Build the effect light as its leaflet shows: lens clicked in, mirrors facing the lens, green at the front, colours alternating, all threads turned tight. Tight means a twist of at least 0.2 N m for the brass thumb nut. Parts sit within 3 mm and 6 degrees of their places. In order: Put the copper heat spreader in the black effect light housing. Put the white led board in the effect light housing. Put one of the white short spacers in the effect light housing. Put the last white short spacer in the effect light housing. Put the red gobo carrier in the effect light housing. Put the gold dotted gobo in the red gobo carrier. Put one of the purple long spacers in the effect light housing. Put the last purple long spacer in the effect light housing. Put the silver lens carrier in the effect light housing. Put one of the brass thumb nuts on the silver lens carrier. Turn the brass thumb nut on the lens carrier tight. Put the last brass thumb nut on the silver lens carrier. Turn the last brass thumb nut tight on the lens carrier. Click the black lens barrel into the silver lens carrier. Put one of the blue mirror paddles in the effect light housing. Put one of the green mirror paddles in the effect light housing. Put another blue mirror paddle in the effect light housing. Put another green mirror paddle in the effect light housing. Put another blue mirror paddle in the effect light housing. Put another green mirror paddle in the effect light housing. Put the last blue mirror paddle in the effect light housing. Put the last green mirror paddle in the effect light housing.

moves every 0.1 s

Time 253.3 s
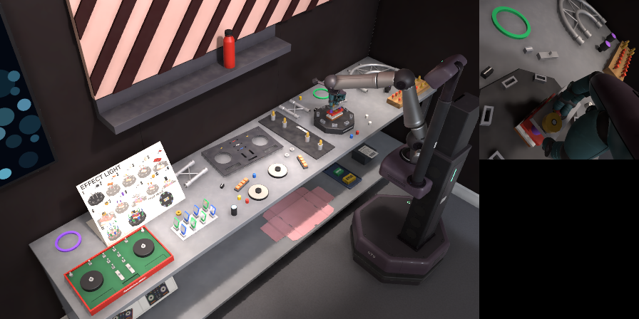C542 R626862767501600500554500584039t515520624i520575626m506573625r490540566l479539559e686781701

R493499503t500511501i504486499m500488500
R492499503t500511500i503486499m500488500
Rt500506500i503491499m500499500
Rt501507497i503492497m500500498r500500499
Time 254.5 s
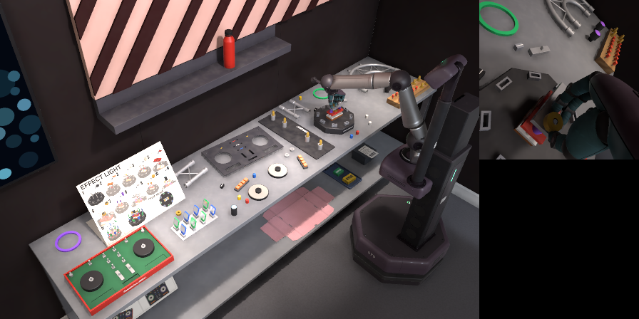C542 R625862766502600500567499574017t510532623i522569626m506558623r490540560l479540554e681784702

R496499505501535502500
R497499504500536502500m500491496r500501498l500501498
R498499504500537502500
R498499503500535501500t512525491i498485495m500489495r499501498
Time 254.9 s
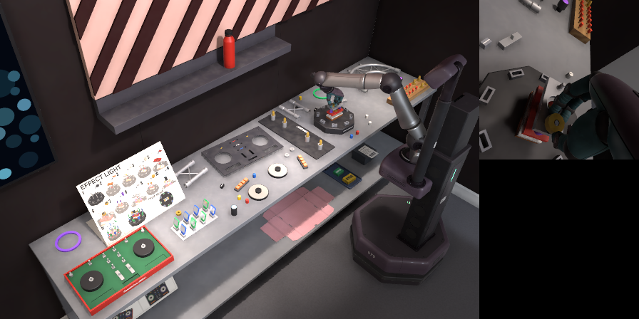C542 R625862767501600500590500544013t506533622i523562624m506561624r490541557l479541552e673789706

R498499503500526501500i499490497m499487494l500501499
hold
Rt516523491r500501499
hold
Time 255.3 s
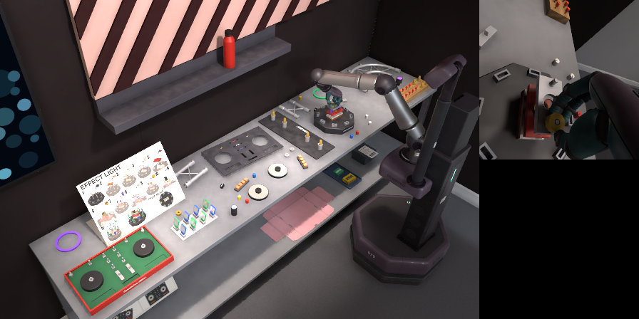C542 R624862767501600499597500524011t504536622i524562625m505561624r490542556l478542551e669793708

R499499504501502501500
R500499504t517521491i497489496r500501500
hold
Rt513516494i498491497m501490495
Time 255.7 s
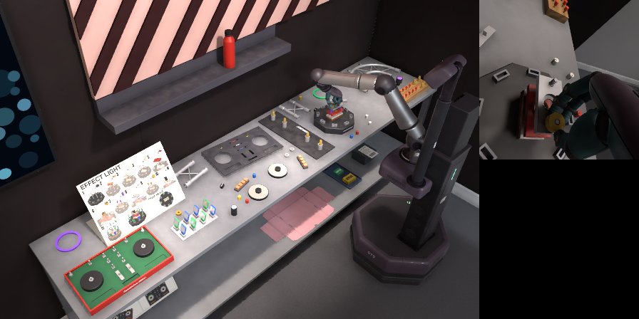C542 R624862767500600500597500523011t505535622i524562625m505561624r490543556l478542551e669793708

Rt504506499i499497499m500497499
Rt500499500i500501500m500501500r500499500
Rt500498500i500504500m499503500
R500497503t501496500i501505500m500505500
R500488502500499500500t507487501i500511500m501510500r500499502l500498504
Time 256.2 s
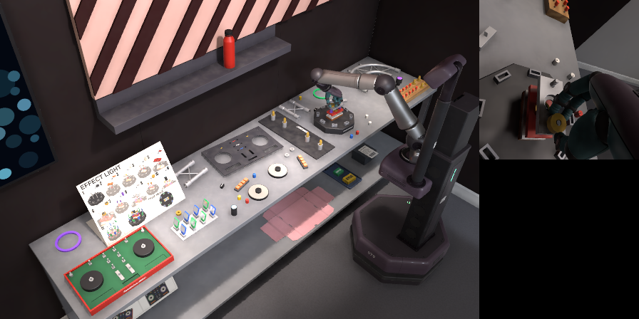C542 R624862767500600500597500522019t503532622i524566625m504566624r490542556l478542551e669793709

R501478501500494500500t511486502i500507500m501511500r500498506l500499503
R500474500500482500500t511489502i499504501m502506501r500500505l501498506e515489495
R499477499500470500500t505497502m501501501r500499503l501499504
R498483499500461500500t501501501m501498501r500500502l500500503
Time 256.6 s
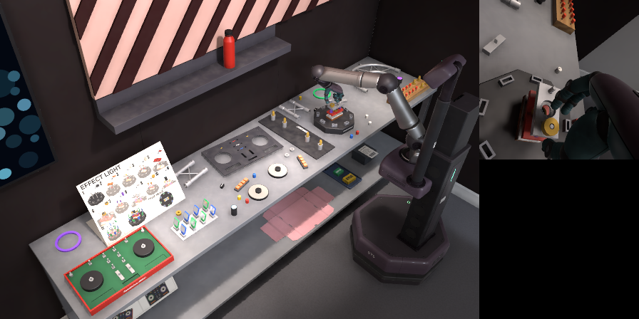C542 R624855768500600500593500537040t515519624i524573625m506575625r490541561l479539557e672790707

R498487499500457500500r500500502l500500502
R498490499501455500500r500500502
R498492499501454500500t500501500r500500502
R499494499501454500500r500500502l501500501
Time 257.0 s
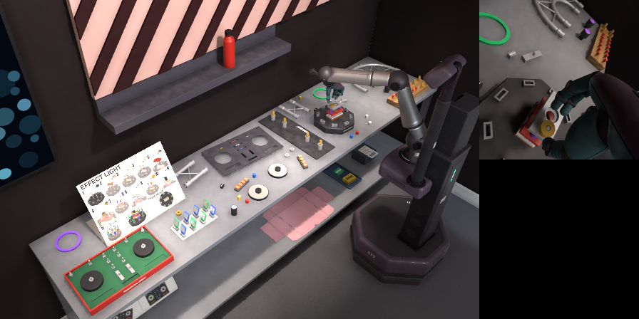C542 R623852768500600500566500575037t515520624i524573626m506573626r490541564l478539559e683783703

R498495499500454500500r500500502
R498495499500454501500
R498496499501454501500
R498496499501454501500
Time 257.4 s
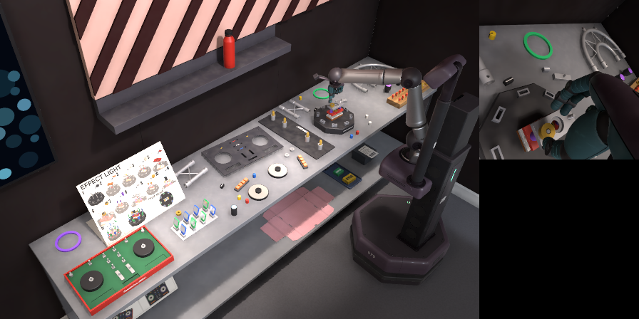C542 R622851768500600500522500598037t515521624i524573626m506573626r490541566l479539559e695778699

R499497499501454500500
R498498499501454500500
R499500499501455501500
R499504499500457501500
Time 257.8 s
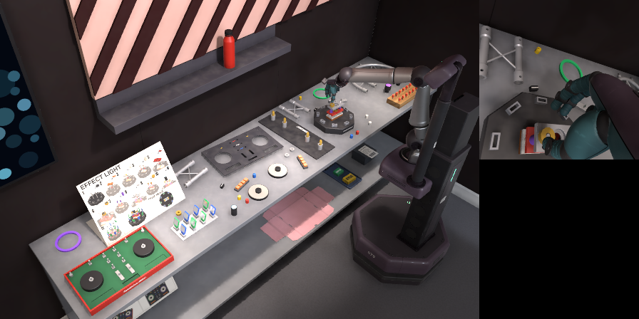C542 R621851767500600500472500596037t515521624i524573626m506573626r490541566l479539559e705776698

R499507500500461501500
R500506500501472501500
hold
R501501500
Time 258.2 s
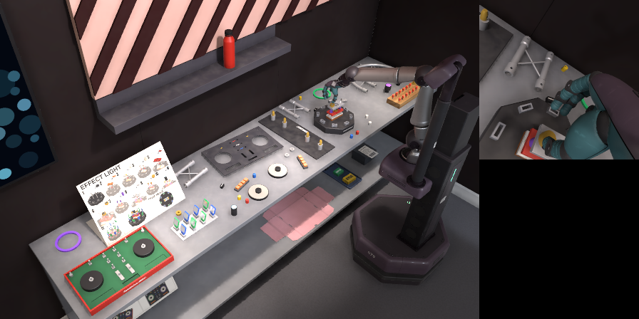C542 R620853767500600501441499581037t515521624i524573626m506573626r490541566l479539559e709775698

hold
hold
hold
hold
B500503500
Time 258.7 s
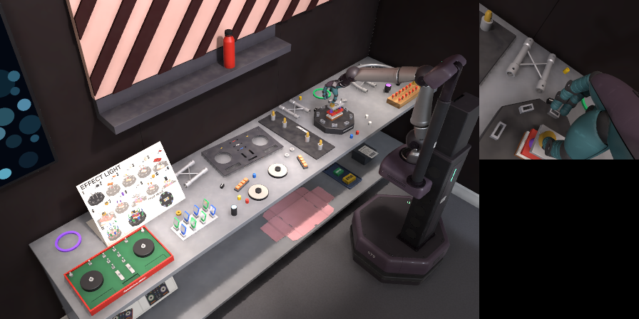C542 R620853767499600501440499580037t515521624i524573626m506573626r490541566l479539559e709775698

B500507500
B500512500
B499517500
B499522500
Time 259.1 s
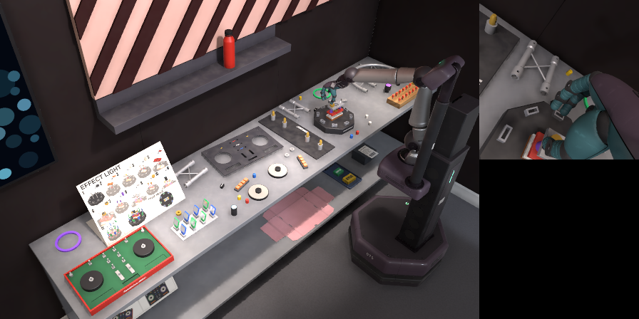C542 R617853764499600501440499580037t515521624i524573626m506573626r490541566l479539559e705775695

B499527500
B500531500
B500535500
B499540500
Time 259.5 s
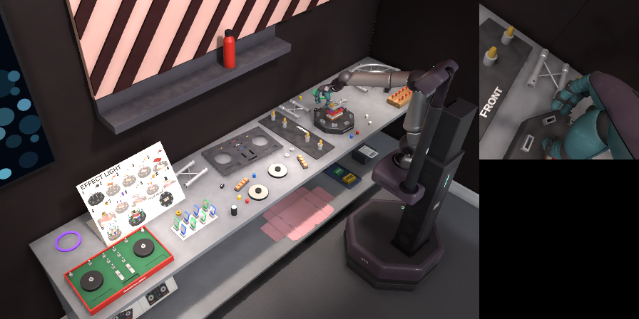C542 R607853756499600501440499580037t515521624i524573626m506573626r490541566l479539559e696775686

B498544500
B499548500
B499552501
B499556501
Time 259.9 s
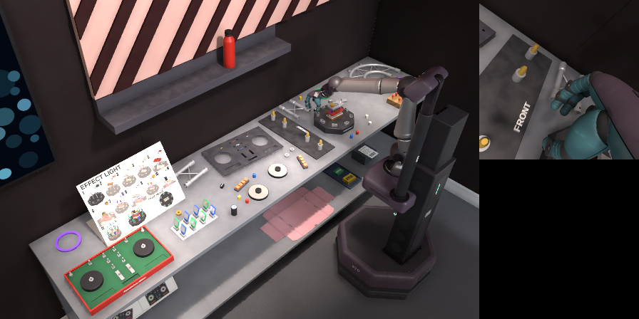C542 R592853742499600501440499580037t515521624i524573626m506573626r490541566l479539559e681775673

B498559500
B499562500
B499565500
B498567500
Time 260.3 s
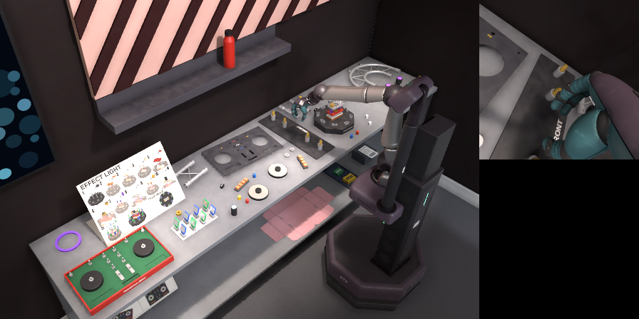C542 R572853725499600501440499580037t515521624i524573626m506573626r490541566l479539559e661775655

B498569500
B498571500
B499573500
B498575500
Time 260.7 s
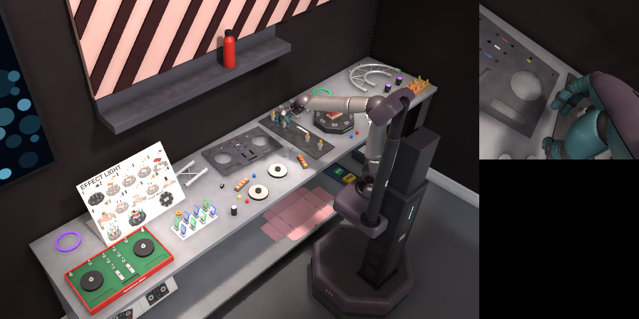C542 R549853704499600501440499580037t515521624i524573626m506573626r490541566l479539559e638775635

B498576501
B498576501
B498576500
B498576500
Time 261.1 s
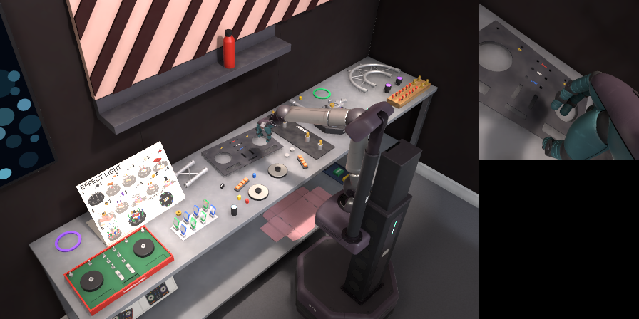C542 R525853683500600501440499580037t515521624i524573626m506573626r490541566l479539559e614775613

B498576500
B499575500
B499575500
B498573501
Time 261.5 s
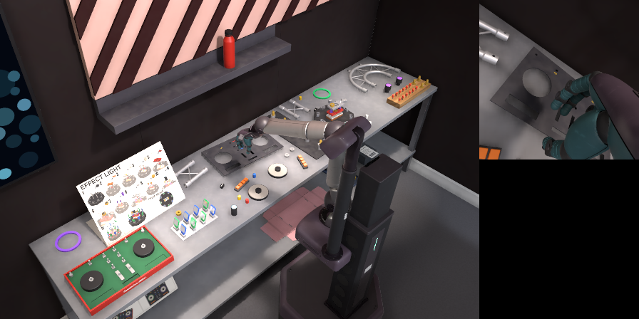C542 R501853661499600501440499580037t515521624i524573626m506573626r490541566l479539559e590775592

B498572501
B498570500
B499568500
B499565500
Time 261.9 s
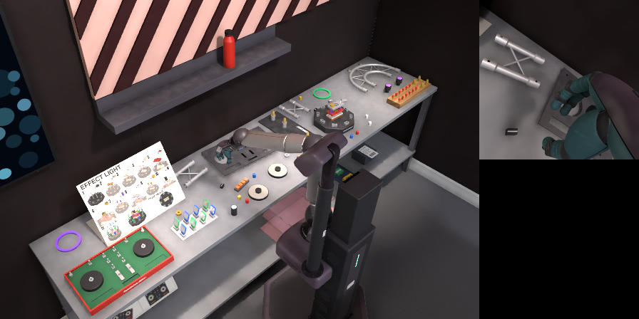C542 R478853641500600501440499580037t515521624i524573626m506573626r490541566l479539559e567775572

B499562500
B498559500
B498556500
B499552500
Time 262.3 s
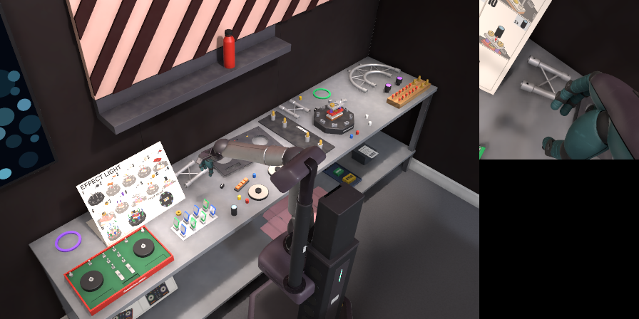C542 R459853624500600501440499580037t515521624i524573626m506573626r490541566l479539559e548775555

B499548500
B499545500
B499541500
B499536501
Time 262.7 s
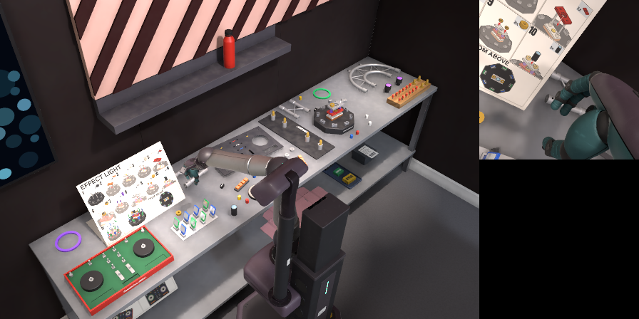C542 R444853611500600501440499580037t515521624i524573626m506573626r490541566l479539559e534775542

B499531501
B499527500
B500523500
B500518500
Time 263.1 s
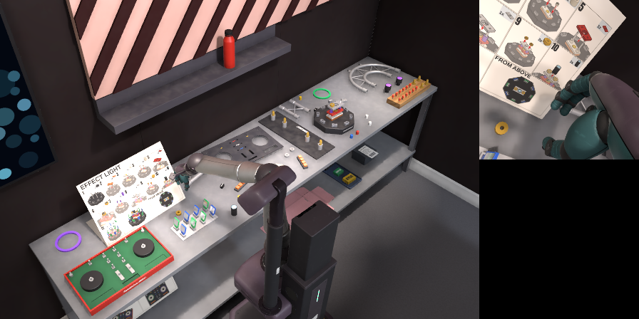C542 R436853603500600501440499580037t515521624i524573626m506573626r490541566l479539559e525775534

B500512500
B500507500
hold
hold
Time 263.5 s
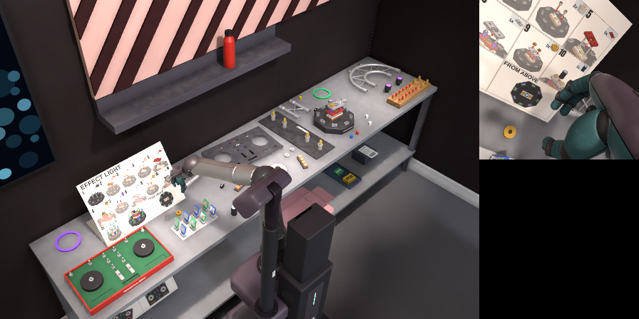C542 R433853600500600501440499580037t515521624i524573626m506573626r490541566l479539559e522775531

hold
hold
R501500500500498500500
R500502499500487500500
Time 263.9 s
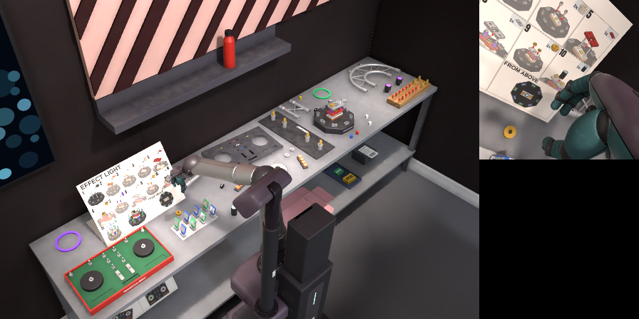C542 R433853600500600501439499579037t515521624i524573626m506573626r490541566l479539559e522775531

R499505499500475500500
R498508499500464500500
R498511499500459501500
R498513500500457501500
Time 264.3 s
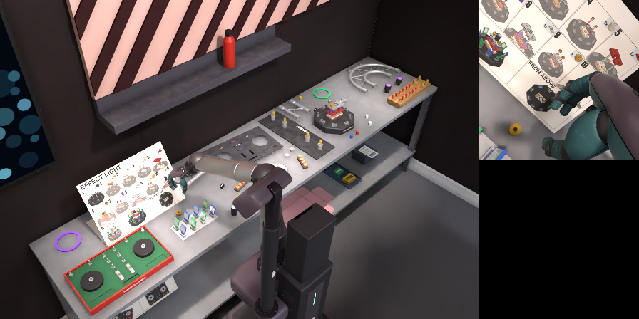C542 R432856600500600500414500552037t515521624i524573626m506573626r490541566l479539559e522775535

R497515500500456501500
R497515499500455501500
R497516499500455501500
R497517499500455502500
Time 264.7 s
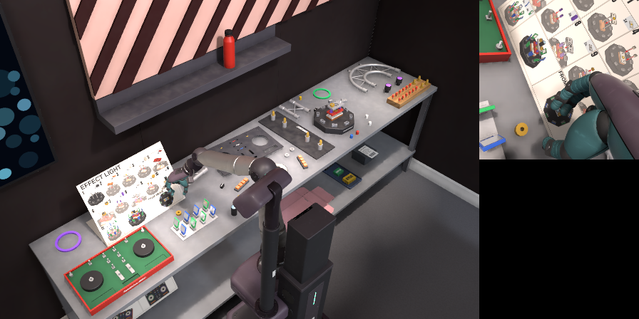C542 R431861600500600500400500507037t515521624i524573626m506573626r490541566l479539559e521777545

R498518499499455502500
R498519499499455501500
R498519498500456501500
R498520498500456501500
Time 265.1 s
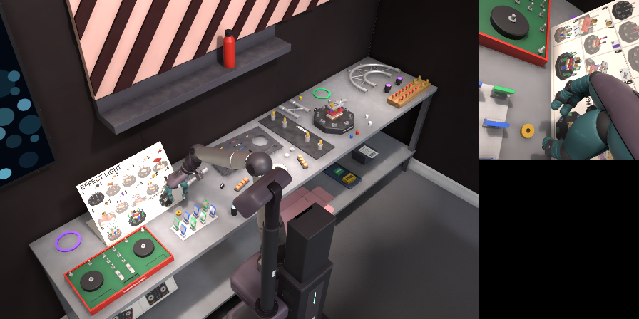C542 R430867599499600500409500459037t515521624i524573626m506573626r490541566l479539559e517783559

R497521498500456501500
R497522499499456500500
R497524499499457500500
R498527499500464500500
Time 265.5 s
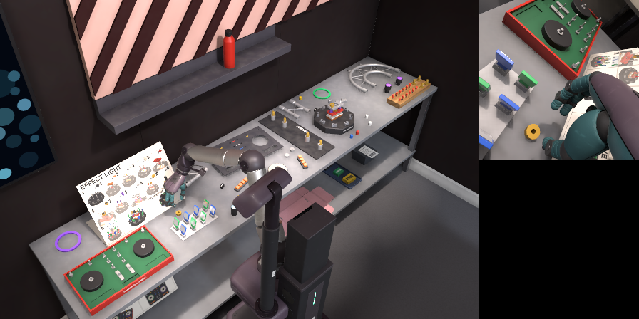C542 R428874599499600499437499422037t515521624i524573626m506573626r490541566l479539559e511792572

R499528499500473500500
R500521499500483500500
hold
hold
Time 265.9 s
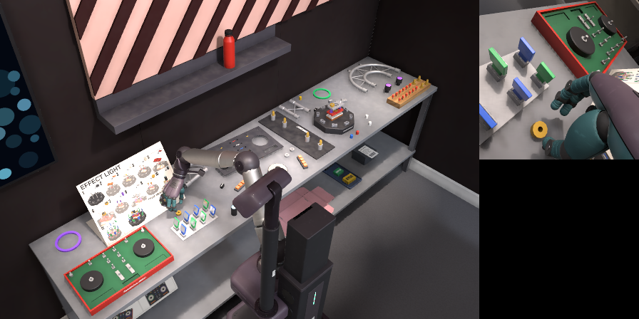C542 R428881599499600499453499412037t515521624i524573626m506573626r490541566l479539559e506799578

hold
hold
hold
R501511500
R502523500
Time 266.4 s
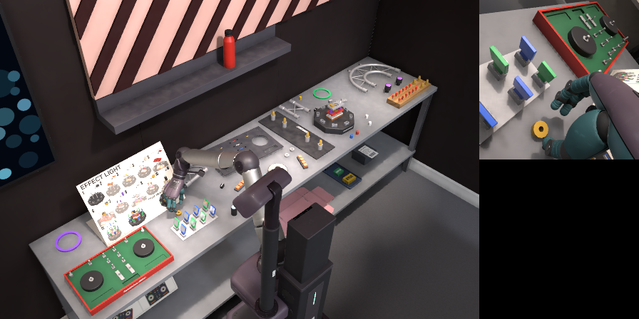C542 R428882598499600499454499411037t515521624i524573626m506573626r490541566l479539559e506799579

R502532500
R501532500
R501523500
hold
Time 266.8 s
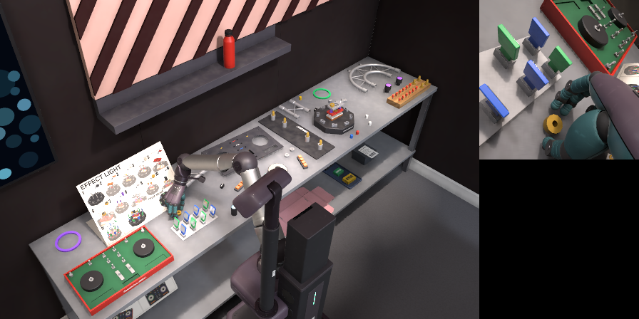C542 R428891599500600499454499411037t515521624i524573626m506573626r490541566l479539559e505802581

hold
hold
hold
hold
R501500500500501500500t500512500i500487500m500487500
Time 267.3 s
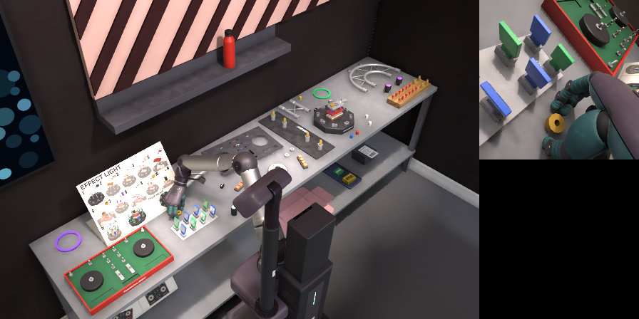C542 R428892599499600499454499411036t515521624i524572626m506573626r490541566l479539559e504803582

hold
Rt500506500i500494500m500494500
Rt501507498i499497498m500498498
Rt502515495i498494497m500495496r500500497l500500498
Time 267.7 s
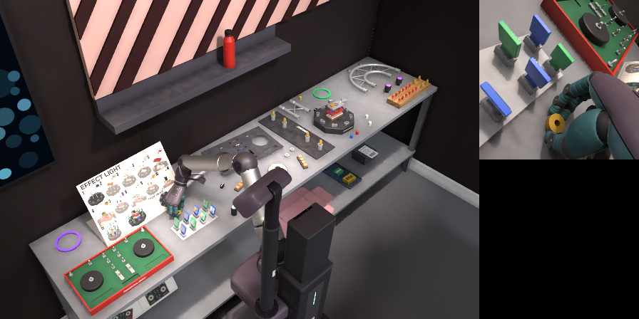C542 R428892599500600499453499412019t515530624i524564625m506564625r490541566l479539559e505803582

Rt503522492i498489496m499490495
Rt502520493r500500497l501500497
R500497499i498488497r500500497
R500487499m500491497l501500498
